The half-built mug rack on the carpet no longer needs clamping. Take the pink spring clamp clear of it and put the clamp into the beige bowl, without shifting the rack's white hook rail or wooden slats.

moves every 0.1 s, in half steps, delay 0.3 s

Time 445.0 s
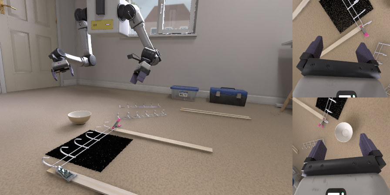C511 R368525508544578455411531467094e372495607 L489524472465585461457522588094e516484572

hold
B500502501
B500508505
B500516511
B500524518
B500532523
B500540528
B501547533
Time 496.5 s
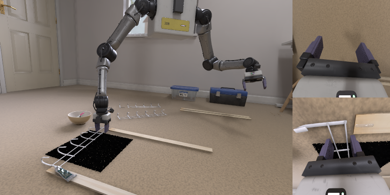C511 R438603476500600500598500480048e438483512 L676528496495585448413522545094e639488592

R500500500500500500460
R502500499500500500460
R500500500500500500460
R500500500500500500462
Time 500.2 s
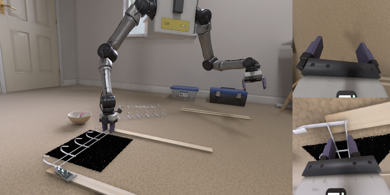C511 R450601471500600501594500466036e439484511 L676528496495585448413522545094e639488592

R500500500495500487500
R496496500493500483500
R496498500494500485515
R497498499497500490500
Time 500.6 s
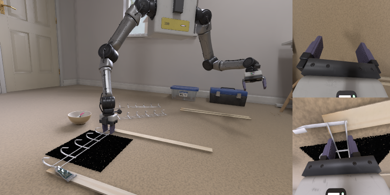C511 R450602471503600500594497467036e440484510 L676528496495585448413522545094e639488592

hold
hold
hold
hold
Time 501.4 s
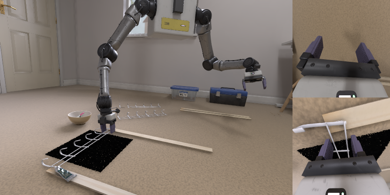C511 R450601471512599497594488467051e439484511 L676528496495585448413522545094e639488592

hold
hold
R501500502
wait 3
R500480500
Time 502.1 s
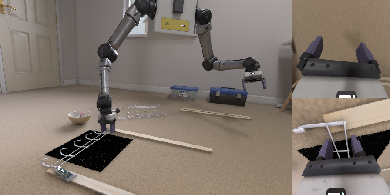C511 R450601471512599497594488467051e439484511 L676528496495585448413522545094e639488592

R500456500
R498430501
R499414505500500500510
R504404523
R511404544500500500524
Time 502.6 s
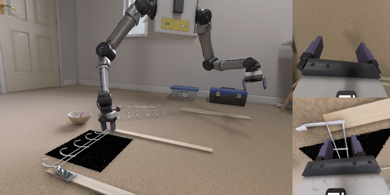C511 R450596471512599497594488467051e430478513 L677528496495585448413522545094e639488592

R519410565
R522416575502502499525
R521424573
R518432564499500498515
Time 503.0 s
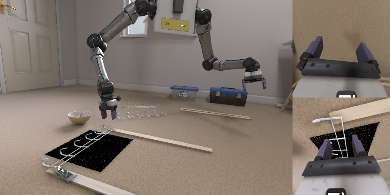C511 R451576477511599497594488467066e415464520 L676528496495585448413522545094e639488592

R516442553
R513454543
R508474526
hold
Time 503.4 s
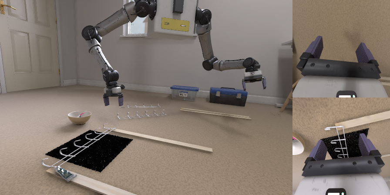C511 R455561491512599496593488467094e407452526 L676528496495585448413522545094e639488592

R501500502
Re500498491
R500500500
hold
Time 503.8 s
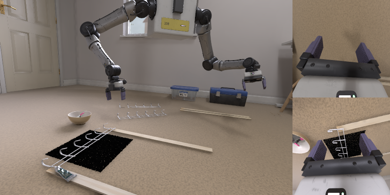C511 R456556495512599496593488467094e405449527 L676528496495585448413522545094e639488592

hold
hold
hold
hold
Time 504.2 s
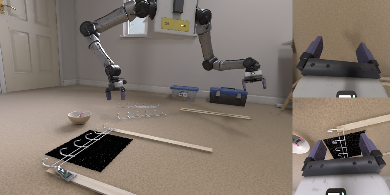C511 R456556495512599496593487467094e405449526 L676528496495585448413522545094e639488592

hold
hold
hold
hold
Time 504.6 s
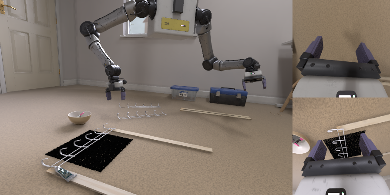C511 R456556495512599497593487467094e405449526 L676528496495585448413522545094e639488592

hold
hold
hold
hold
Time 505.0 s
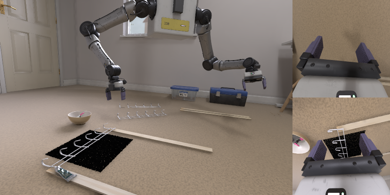C511 R456556495512599497593487467094e405449526 L676528496495585448413522545094e639488592

done
